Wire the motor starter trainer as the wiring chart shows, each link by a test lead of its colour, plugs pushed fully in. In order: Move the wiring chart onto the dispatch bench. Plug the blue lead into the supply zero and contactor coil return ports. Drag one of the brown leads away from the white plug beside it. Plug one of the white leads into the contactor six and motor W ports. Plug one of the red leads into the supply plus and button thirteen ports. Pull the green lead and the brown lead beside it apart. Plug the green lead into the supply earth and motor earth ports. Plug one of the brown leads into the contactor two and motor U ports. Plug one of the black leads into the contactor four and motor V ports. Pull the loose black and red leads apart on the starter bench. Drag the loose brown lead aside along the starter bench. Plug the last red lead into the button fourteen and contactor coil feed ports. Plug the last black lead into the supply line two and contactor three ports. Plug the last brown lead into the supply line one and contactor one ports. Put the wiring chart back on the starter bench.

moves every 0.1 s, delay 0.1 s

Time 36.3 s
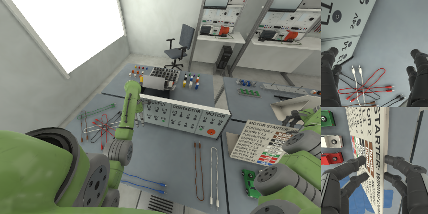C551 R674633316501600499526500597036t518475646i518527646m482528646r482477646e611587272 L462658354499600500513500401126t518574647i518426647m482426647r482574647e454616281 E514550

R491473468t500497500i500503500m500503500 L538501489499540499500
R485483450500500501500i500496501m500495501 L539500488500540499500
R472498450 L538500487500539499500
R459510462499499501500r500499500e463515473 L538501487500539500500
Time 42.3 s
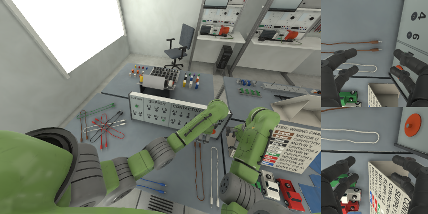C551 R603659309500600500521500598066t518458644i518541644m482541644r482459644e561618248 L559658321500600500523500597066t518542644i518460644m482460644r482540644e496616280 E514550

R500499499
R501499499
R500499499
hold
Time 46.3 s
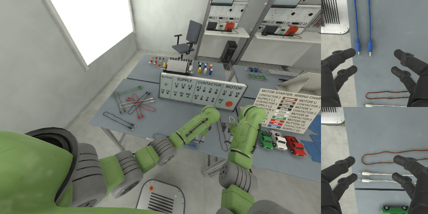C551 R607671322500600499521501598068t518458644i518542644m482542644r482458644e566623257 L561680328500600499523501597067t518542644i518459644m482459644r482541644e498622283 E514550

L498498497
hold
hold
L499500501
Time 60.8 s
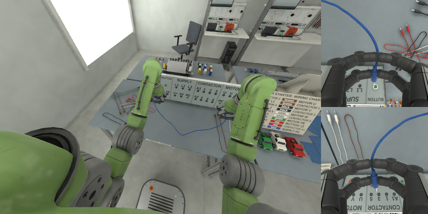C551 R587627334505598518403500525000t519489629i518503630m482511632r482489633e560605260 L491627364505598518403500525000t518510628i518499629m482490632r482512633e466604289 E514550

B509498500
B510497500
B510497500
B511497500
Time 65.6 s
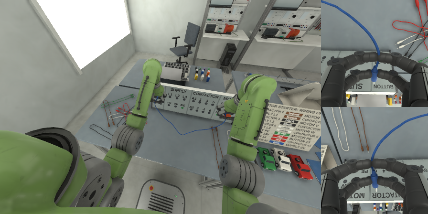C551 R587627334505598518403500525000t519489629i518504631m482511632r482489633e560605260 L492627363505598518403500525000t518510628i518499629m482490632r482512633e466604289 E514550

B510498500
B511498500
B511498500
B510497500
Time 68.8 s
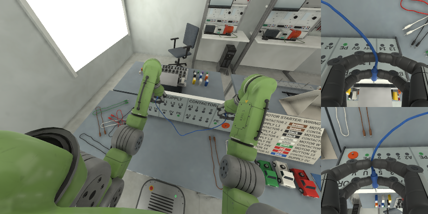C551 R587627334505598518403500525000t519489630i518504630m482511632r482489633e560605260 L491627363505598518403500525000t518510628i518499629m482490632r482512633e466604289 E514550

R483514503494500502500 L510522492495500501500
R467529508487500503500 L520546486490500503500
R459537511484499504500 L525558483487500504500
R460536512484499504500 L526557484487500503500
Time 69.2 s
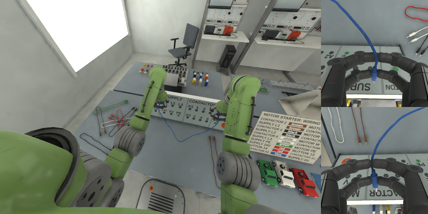C551 R579635336502600506403500525000t519489630i518504630m482511632r482489633e559604264 L497639360502600508403500525000t518510628i518499629m482490632r482512633e467606289 E514550

R459536510484500504500 L525557483487500503500
R462533508485500504500 L524555483488500503500e512506506
R475520504491500503500 L523552488490499502500
R491506500 L521547497492499501500
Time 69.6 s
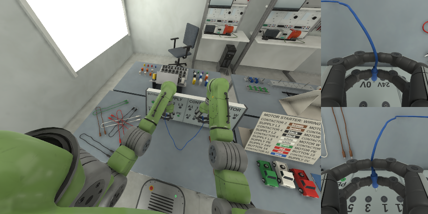C551 R563651339497599483403501525000t519489630i518504630m482511632r482489633e555604273 L507664352497599489403499525000t518510628i518499629m482490632r482512633e473612290 E514550

R499500498 L515536508495500501500
L510523516
L505511514t500494497
hold
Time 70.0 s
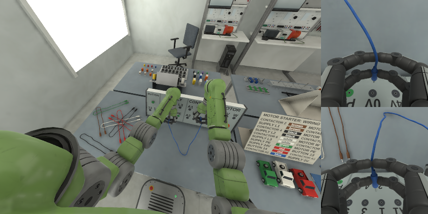C551 R562651340496598483403500525000t519489630i518504630m482511632r482489633e554605275 L513679356495598482403499525000t518510628i518499629m482490632r482512633e478614299 E514550

hold
hold
L499499499501500499500
Lr500478487
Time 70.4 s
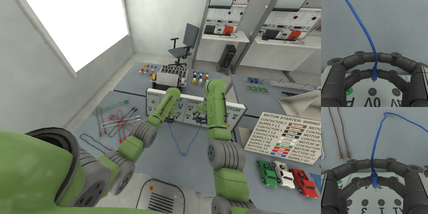C551 R562651340496598483403500525000t519489630i518504630m482511632r482489633e554605275 L513679357495598483403500525000t519510628i518499629m482490632r482512633e479614300 E514550

hold
R501500499
hold
hold
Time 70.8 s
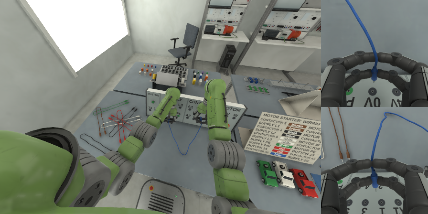C551 R562652340496598483403500525000t519489630i518504630m482511632r482489633e554605275 L513679357496599483403500525000t519510628i518499629m482489633r482511633e479614299 E514550

hold
hold
L501501503503499500500
L504503508505498499500
L505505510506498499500
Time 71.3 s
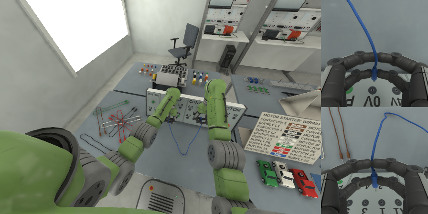C551 R562652340496598483403500525000t518489630i518504630m482511632r482489633e554605275 L514680358496599486403500524000t519510628i518499629m482489633r482511633e479615299 E514550

L504505510507499499500
L503505509506499499500
L503505507505499498500
L502504506
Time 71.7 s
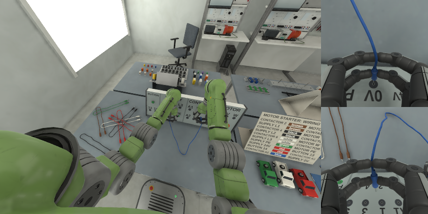C551 R562652340496598483403500525000t518489630i518503630m482511632r482489633e554605275 L516682363498600494402499522000t519510628i518499629m482489633r482511633e479617299 E514550

L501504504
L501503504501500500500
L501504504
L501504504
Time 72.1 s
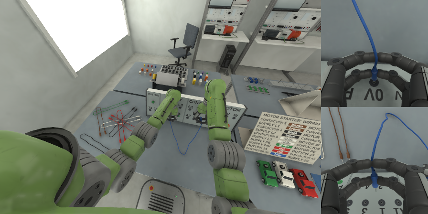C551 R562652340496598483403500525000t518489630i518504630m482511632r482489633e554605275 L517684365499600496402500522000t519510628i518499629m482489633r482511633e480617300 E514550

L501504505
L501503506
L501502506
L502502507i500511492
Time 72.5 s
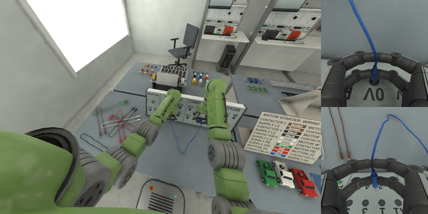C551 R562651340496599483403500525000t518489629i518504630m482511632r482489633e554605275 L517685368499600496402500522000t519510628i518499629m482490632r482512633e481617303 E514550

L502503508
L502502507
hold
L501501504
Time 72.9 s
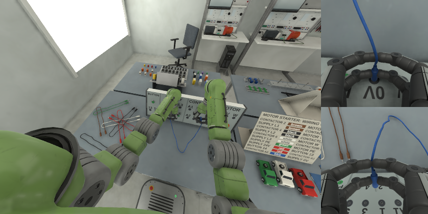C551 R562651341496599483403500525000t518489629i518504630m482511632r482489633e555605276 L518686370499600496402499522000t519510628i518499629m482490632r482512633e482616306 E514550

hold
L501501503m500520488
L500500501t500497499i500505496m500514492r500484491
L499499499t500503501i500493500m500502496r500496496
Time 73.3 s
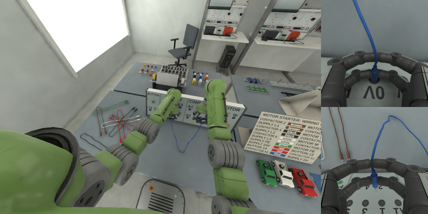C551 R562651341496599483403500525000t518489629i518504631m482511632r482489633e555605277 L518686370499600496402499522000t519510628i518499629m482490632r482512633e482616306 E514550

Ri500487490 L499499498t500507503i500485502m500494498r500505498
L500498498t500507502i500484501m500493498r500506498
L500491498i500487501m500493499r500506499
R498500497 L499483497i500495500m500497500
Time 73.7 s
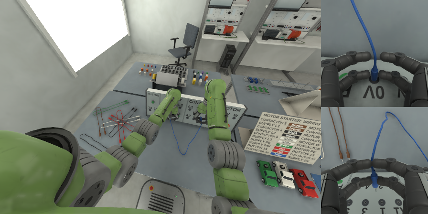C551 R562652340496598483403500525000t518489629i518504631m482511632r482489633e554605274 L517685368499600496402500522016t519516631i518485630m482484630r482516631e481616303 E514550

R493508499 L498474494r500501500
R486519502e496513505 L498468491i500501500
R477534506500499500500e492517505 L495462488e500492498
R471545509e490522507 L491458485e495490491
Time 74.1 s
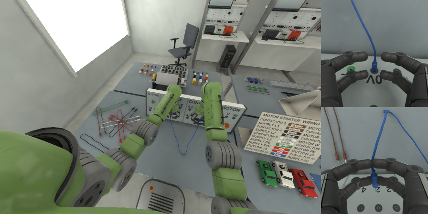C551 R558658341496598483403500525000t519489629i518504631m482511632r482489633e553608275 L517675367499600496402500522019t519517631i518482630m482482630r482518630e480614302 E514550

R472549514e490525511 L480458482496501501500e490485491
R478543518e493520516 L468460481493501502500e486477494
R489534521e497511520 L457467481490502503500
R498523522502500501500e501503521 L454473482489502502500
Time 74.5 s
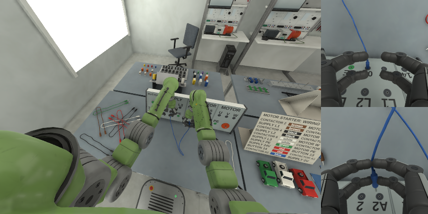C551 R548677347496598481403501524000t519489629i518504631m482511632r482489633e549616280 L507658359498600492403500523019t519517631i518482630m482482630r482518630e476609297 E514550

R502511514e502500514 L469484488
Re502501504
R502500499 L499499497498500502500
hold
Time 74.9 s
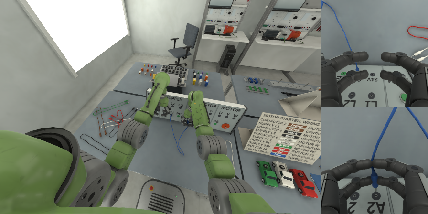C551 R549682352496598482403500524000t519489629i518504631m482511632r482489633e550617285 L497653355497599484403501524019t519517631i518482630m482482630r482518630e470602294 E514550

R501499499
hold
hold
R499500502500502499500
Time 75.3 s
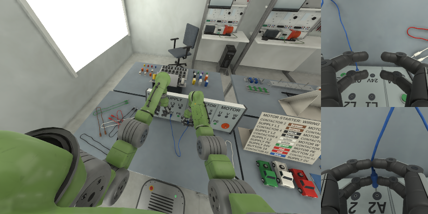C551 R549682352495598483403500524000t519489629i518504631m482511632r482489633e549617285 L497652355495598483403500524019t519517631i518482630m482482630r482518630e470602295 E514550

R499502507500506499500
R499503510500507499500
R499504509501506499500
R500504506
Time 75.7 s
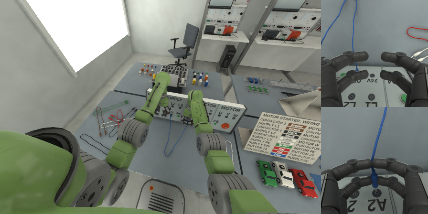C551 R548683356496598483405501531000t519489629i518504631m482511632r482489633e549616288 L497652355495598483403500524019t519517631i518482630m482482630r482518630e471602295 E514550

R501504504
R501502504
R501500503
R502497505
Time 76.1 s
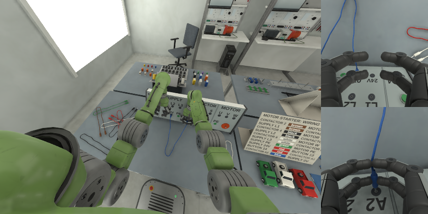C551 R549685358496599484405501533000t519489629i518504631m482511632r482489633e549615291 L497653355495598483403500524019t519517631i518482630m482482630r482518630e470602295 E514550

R502496505m500480488
R502495504
R501497502r500521487
Rm500479487
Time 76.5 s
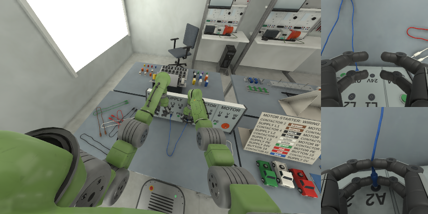C551 R549684360496599483406501533000t519489629i518504631m482511633r482489633e550613293 L497652355495598483403500524019t519517631i518482630m482482630r482518630e471602295 E514550

hold
hold
R501498502i500486490
R502499505
R503500507
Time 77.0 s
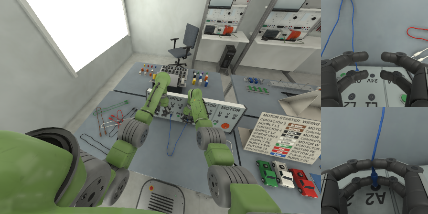C551 R549684361495599483406501533000t519490629i518504631m482511633r482489633e550613294 L497652356495598483403500524019t519517631i518482630m482482630r482518630e471602295 E514550

R503500509
R503499509
hold
R502498505
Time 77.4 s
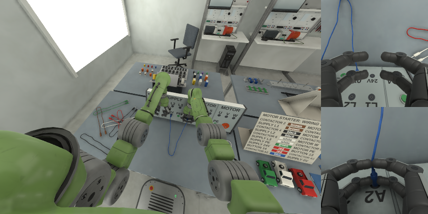C551 R550685363495598483406501533000t519489629i518504631m482511633r482489633e550610298 L497652356495598483403500524019t519517631i518482630m482482630r482518630e471602296 E514550

hold
hold
R502498503t500506497i500489492m500482489r500519489 L500500501
R501498500500500500500t500500499i500500496m500493493r500508494
